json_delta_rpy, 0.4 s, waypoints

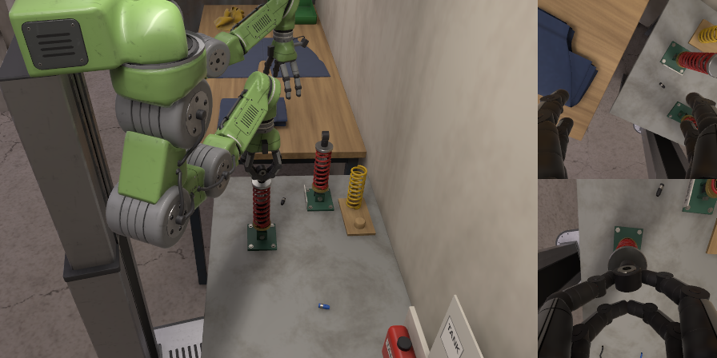R 317 115 268, 0 -1 -100, 99 -10 0, 23, tips 18 -18 146, 18 20 146, -18 5 141, -18 -5 141. L 465 440 359, 0 0 -100, 23 -97 0, 126, tips 18 74 147, 18 -74 147, -18 -74 147, -18 74 147. Base. Camera 71 -832 1038, 21 75 -63, 96 -26 1

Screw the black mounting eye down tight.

{"right": {"position": {"x": -6.9, "y": 3.2, "z": 2.3}, "rotation": {"roll": 0.3, "pitch": 0.3, "yaw": -22.9}, "grip": 0.06, "thumb": {"thumb_x": 0.3, "thumb_y": 29.6, "thumb_z": -15.3}, "index": {"index_x": -1.0, "index_y": -40.2, "index_z": -22.2}, "middle": {"middle_x": 0.0, "middle_y": -22.1, "middle_z": -13.6}, "ring": {"ring_x": 0.0, "ring_y": 21.9, "ring_z": -13.3}}, "left": {"position": {"x": -0.2, "y": 0.4, "z": -0.1}, "rotation": {"roll": 0.0, "pitch": -0.1, "yaw": 0.0}}, "base": {"forward": 0.0, "left": 0.3, "turn_left": 0.0}}
